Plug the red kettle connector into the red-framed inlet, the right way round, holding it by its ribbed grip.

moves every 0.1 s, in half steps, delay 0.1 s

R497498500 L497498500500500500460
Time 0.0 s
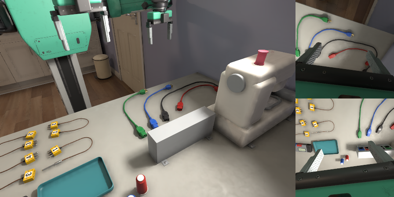C533 R459532370499600500580500560110e370490345 L517552455500600500580500560110e528510545

L503506490500506500460
L509518472500514500460
L516534452500522500472
L522550434500530500500
L528558426500534500500
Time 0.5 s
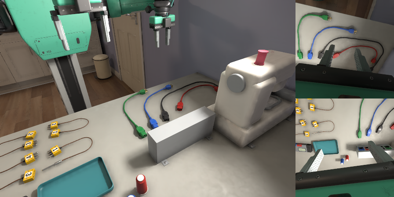C533 R459532370499600500580500560110e370490345 L521559446500600500588500547048e531511537

L529560424498534499500
L528562426498534499500e515512424
L527564428498536499500e512514424
L527564428498536499500e509516427
L525568429498536499500
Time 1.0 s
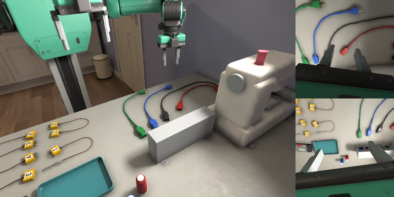C533 R459532370499600500580500560110e370490345 L529576427500600501599500517048e535515518

L526570432498534499500
L525574436498534499500
L522572444498536499500
L517572450498536499500
L513564462498530499500e494524448
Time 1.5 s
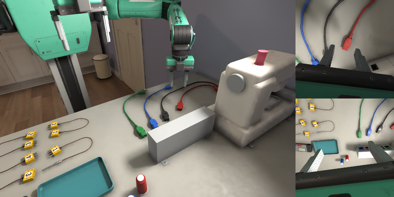C533 R459532370499600500580500560110e370490345 L536595411500600501599500485048e534523501

L509552474498524499500
L505530486498514499500
L500512497498506499500
hold
hold
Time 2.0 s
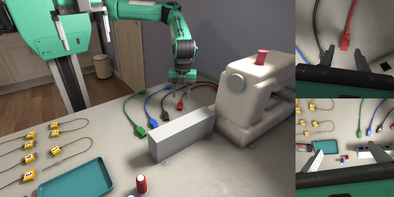C533 R459532370499600500580500560110e370490345 L538603407500600500596500474048e533525496

hold
hold
hold
L497494500
hold
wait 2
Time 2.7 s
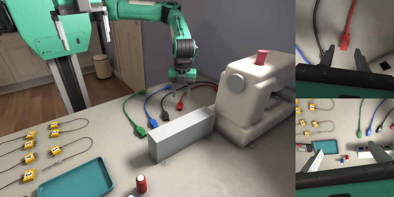C533 R459532370499600500580500560110e370490345 L538603407500600500596500474048e534525496

L499512502
L499528504
L499542504
L498548503
L498542503
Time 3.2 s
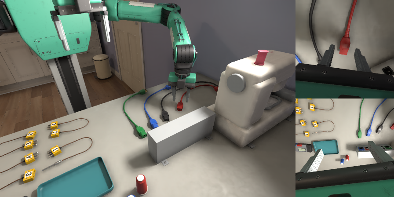C533 R459532370499600500580500560110e370490345 L538611408500600500596500474048e533529496

L499530502
L497514500
hold
L497498500
hold
R497498500500500500460 L498498499500500500460
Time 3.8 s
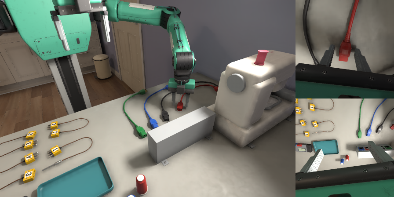C533 R459532370499600500580500560110e370490345 L538616408500600500596500474048e533531495

R497498500500500500460 L497498500500500500460
R497498500500500500460 L497498500500500500460
R494498501500500500474 L497498500500500500473
hold
R497498500
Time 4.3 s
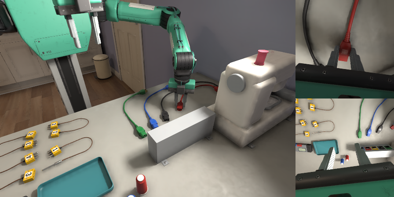C533 R459532370499600500580501560048e370490345 L538616408500600500596500474026e533531495

R500498500500500497500 L497492500
R503494500504502491500 L495466504497498500500
R510490497509502484500 L494436505494494505500e506474522
R516492495514504475500 L488406503489486512500e508464536
R526502492517504470500 L483390500484478518500e507466540
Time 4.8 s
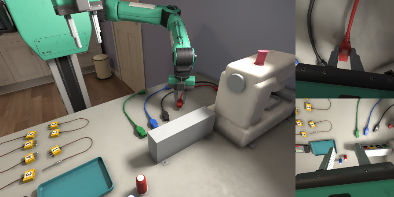C533 R461531370507600505580492559048e367492343 L537607408498600497597501476026e534526500

R528510489518506469500 L479386494482476521500e506472539
R529514491518506469500 L477390490482476524500e503476532
R526518492519506467500 L475398486482476524500e502482524
R525518494519504467500 L473402482482476524500e501484518
R525520496519504467500 L471410479484478525500e500488513
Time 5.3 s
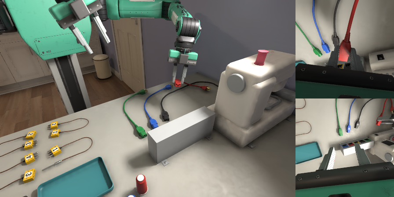C533 R470535367537590521575457550048e359505339 L531577405480595476598521499026e535520510

R527516498519504467500 L469414475484478528500
R526516499519504467500 L470422470484478528500
R524516498521504468500 L467430468486478529500
R526516499521504468500 L465438464489480529500
R526516499521504468500 L463444463487480530500
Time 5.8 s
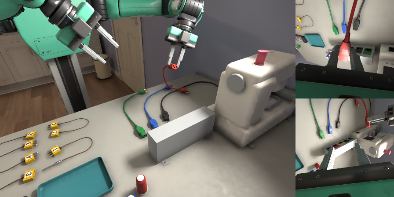C533 R476539367560573533563432538048e353521337 L524559398465585460590543512026e535519512

R526514502520504470500 L464450461487480530500
R526512502520504470500 L465458464489480532500e500506490
R526512505521502468500 L466464465489482532500e500510487
R526510505521502468500 L466470465491484533500e500512487
R528508506523502470500 L471476466489484534500
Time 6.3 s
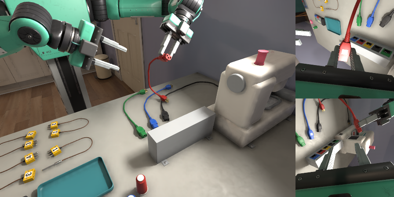C533 R484543367577547543541412521048e350539339 L516548388452568445571567520026e535521510

R528508506523502470500 L474480468489484534500
R528506509521502468500 L475482474491486536500
R527504510521502468500 L475484476492488534500
R527500510523502470500 L480486480494490535500
R527498510523502470500 L483488482493490537500
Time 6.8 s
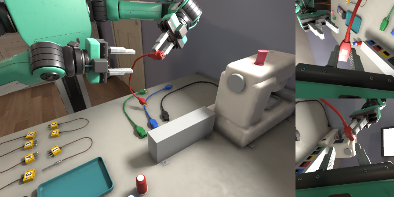C533 R492545369587515548516401502048e354561348 L509544380442546433544587521026e534527509

R526496512523500470500 L488488486493490537500
R522496514521500471500 L490488490493492537500
R516494512518500476500 L492490494495494531500
R511494508513500482500 L492494497496496522500
R505494504507500490500 L494494498499498512500
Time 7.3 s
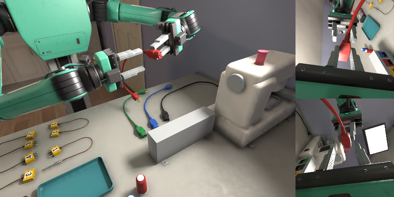C533 R498544371587485547492402484048e363579363 L507542377436523427514597518026e533536509

hold
hold
hold
hold
hold
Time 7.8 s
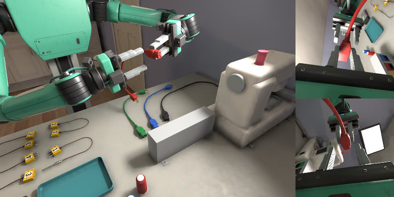C533 R499544372586482547489402482048e364579364 L507542377436521426511598518026e533536509

R496496502
R493496502
hold
hold
hold
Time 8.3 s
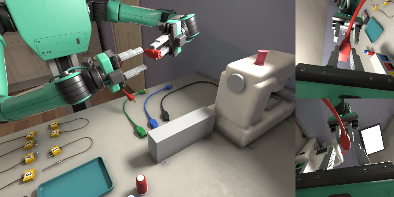C533 R499544372586482547489402482048e363579364 L507542377436521426511598518026e533536509

hold
hold
hold
hold
hold
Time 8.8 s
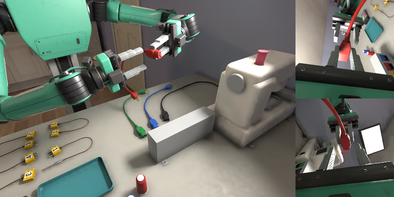C533 R499544372586482547489402482048e363579364 L507542377436521426511598518026e533536509

hold
hold
hold
hold
hold
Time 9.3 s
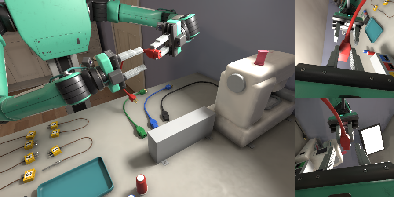C533 R499544372586482547489402482048e363579364 L507542377436521426511598518026e533536509

hold
hold
hold
hold
hold
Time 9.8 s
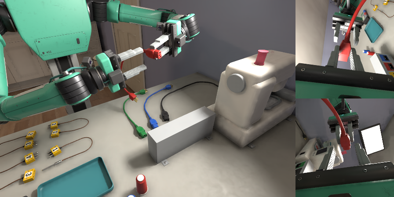C533 R499544372586482547489402482048e363579364 L507542377436521426511598518026e533536509

hold
hold
hold
hold
hold
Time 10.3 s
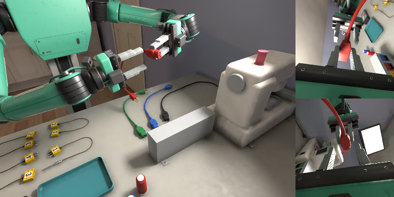C533 R499544372586482547489402482048e363579364 L507542377436521426511598518026e533536509

hold
hold
hold
hold
hold
hold
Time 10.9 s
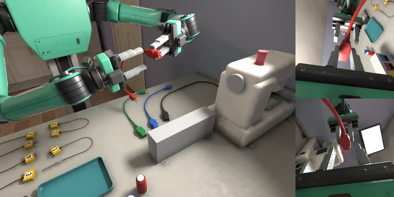C533 R499544372586482547489402482048e363579364 L507542377436521426511598518026e533536509

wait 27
R504492505
R510488510
R518488516
R522490517
R522492514
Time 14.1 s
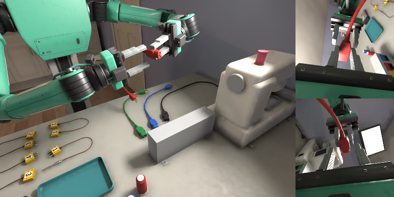C533 R503542375586482547489402482048e367578364 L507542377436521426511598518026e533536509

R516494509
R505496506
hold
hold
hold
hold
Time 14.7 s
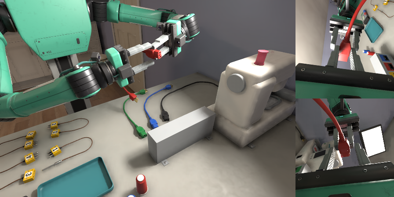C533 R505542376586482547489402482048e369578365 L507542377436521426511598518026e533536509

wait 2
R497498500500502500460
R497498500500502500460
R497498500500500500460
R497496500501500498490
R497496500501500498490
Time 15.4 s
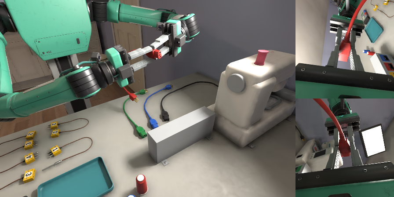C533 R505542376587482547489402482026e369578365 L507542377436521426511598518026e533536509

R497496500500500500490
hold
hold
hold
L496498502
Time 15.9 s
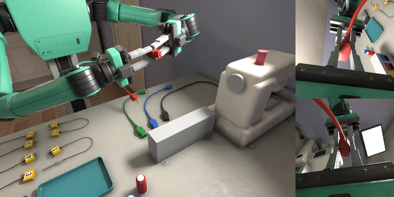C533 R505542376587482547490402482026e369578365 L507542377436521426511598518026e533536509

hold
hold
hold
hold
hold
hold
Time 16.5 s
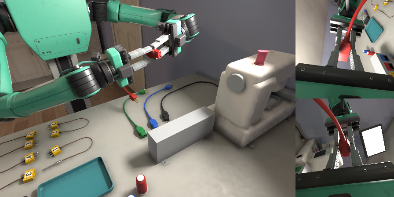C533 R505542376587482547490402482026e369578365 L507542377436521426511598518026e533536509

hold
hold
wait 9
L496498502500500500522
hold
hold
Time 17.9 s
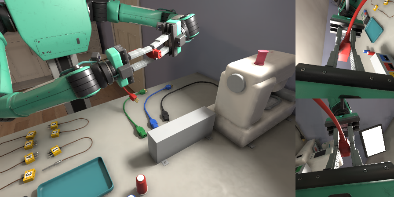C533 R505542376587482547489402482026e369578365 L507542377436521426511598518048e533537509

hold
hold
R497498500498502503500 L509492512
R497500500490506510500e488468469 L523486530e497514518
R498502499482510517500 L538474546
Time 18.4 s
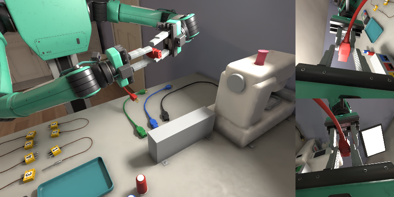C533 R505542376588484546491402483026e368575362 L508541379436521426511598518048e532537512

R498504496478512523500 L544462555
R498506496476512525500 L537454547
R496506495475510526500 L525456534
R496506492477510528500 L512470517
R494504491477510528500e499366452 L505486506
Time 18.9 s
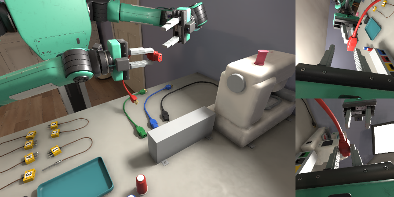C533 R506544375592512537511401504026e363550345 L518532390436521426511598518048e533534519

R493504492477510528500e505376466 L499496502
R493504492476510529500e512396481
R495506494476508529500e520416493
R495504494477508528500e521426498
R493504492477508528500
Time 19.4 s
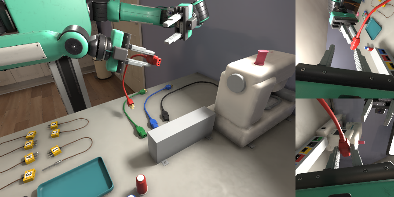C533 R505546372588541524536410523026e365523340 L518531390436521426511598518048e533534519

R492504494476508529500
R493504492477506530500
R492504494477506530500
R490504493477506530500
R490502493477504530500
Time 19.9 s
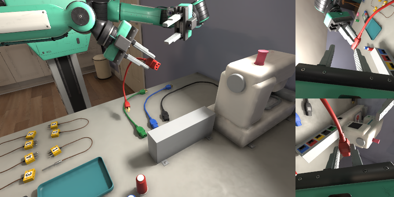C533 R504548370574566507560429538026e373508343 L518531390436521426511598518048e533534519

R490502493479504532500
R490502493479504532500
R489502494479504532500
R489502494482504531500
R489504494482502531500
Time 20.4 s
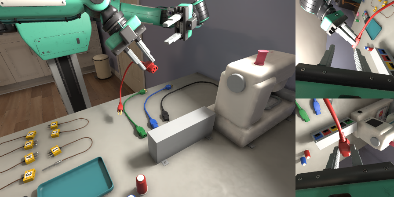C533 R502550368553584490577457547026e383496350 L518531390436521426511598518048e533534519

R489506494481502533500
R489522494481502533500
R490540497482502534500
R490564497485502531500
R491584496488502523500
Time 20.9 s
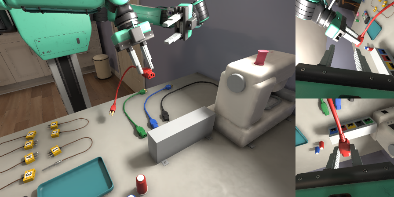C533 R500556367526593475586490550026e396494359 L518531390436521426511598518048e533534519

R495600496492502514500
R502604497
R515606496
R524606491500500500500
R532604491
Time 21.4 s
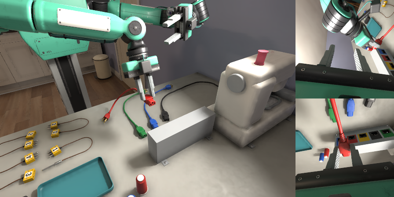C533 R502583365517594470587500549026e405509364 L518531390436521426511598518048e533534519

R533598489
R526576492
R515548494
R507522498
hold
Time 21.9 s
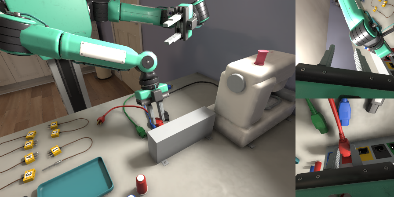C533 R509604363517594470587500549026e411523371 L518531390436521426511598518048e533534519

hold
hold
R501504496502498501500
R504508491502496501500
R507508490502498501500
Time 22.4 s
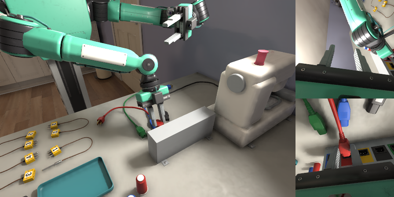C533 R509605363517594471587500550026e411524372 L518531390436521426511598518048e533534519

R506502489
R503500490
R503500490
R502500491
R502498491
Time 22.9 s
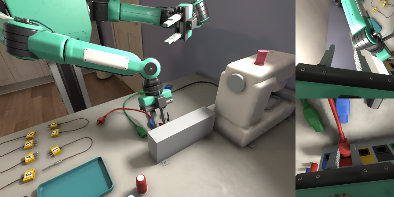C533 R511606360516594471586500550026e413526374 L518531390436521426511598518048e533534519

hold
hold
R498498499
hold
hold
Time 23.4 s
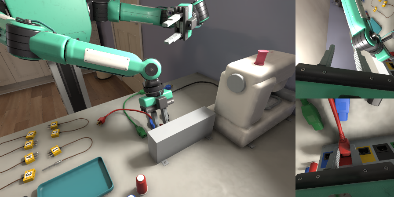C533 R512606359516594471586501550026e413526374 L518531390436521426511598518048e533534519

R503498492
R505498486
R509498482
R511498476
R512498477
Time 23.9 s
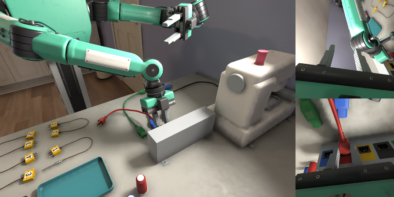C533 R513606357515595472586501550026e415528377 L518531390436521426511598518048e533534519

R513500472
R513500472
R510500480
R502498494
R494498505 L498500499
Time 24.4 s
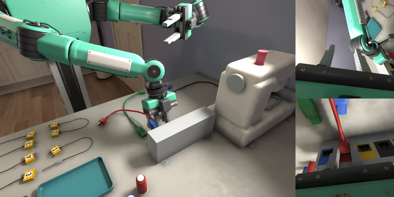C533 R514606356515595473586501550026e416529379 L518531390436521426511598518048e533534519

R491498508
hold
hold
R494496508 L495496504
R494496508500500500534
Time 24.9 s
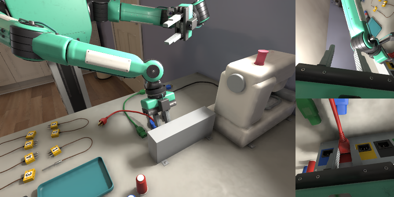C533 R514607356517594471586500550026e414527376 L518531390436521426511598518048e533534519

hold
hold
hold
R496496499
R492478507 L498498499
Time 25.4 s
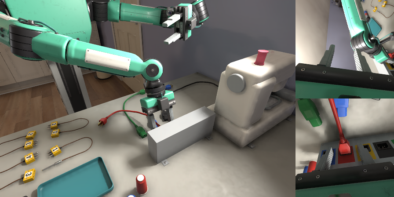C533 R513606357516594471586500550060e414527376 L518531390436521426511598518048e533534519

R487454518
R479432532
R472422544
R470424550
R469434552e488446486
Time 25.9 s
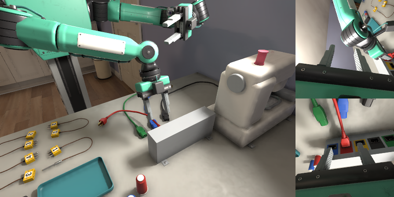C533 R508590365517594471586500550060e409514368 L518531390436521426511598518048e533534519

R473450547
R477464535
R486482519
hold
hold
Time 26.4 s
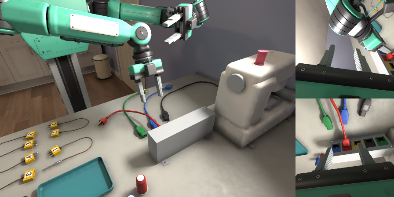C533 R504583373517594471586500550060e407506366 L518531390436521426511598518048e533534519

hold
hold
hold
hold
hold
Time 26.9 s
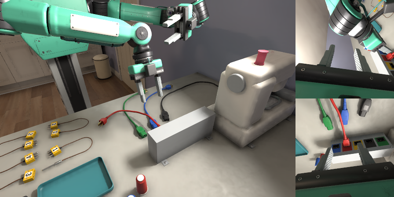C533 R504583373516594471586501550060e407507366 L518531390436521426511598518048e533534519

hold
hold
hold
hold
hold
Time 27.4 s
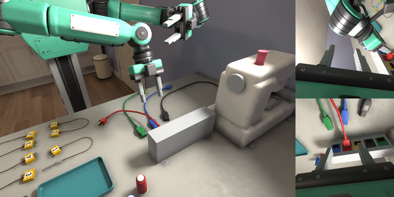C533 R504583373516594471586501550060e407507367 L518531390436521426511598518048e533534519

done
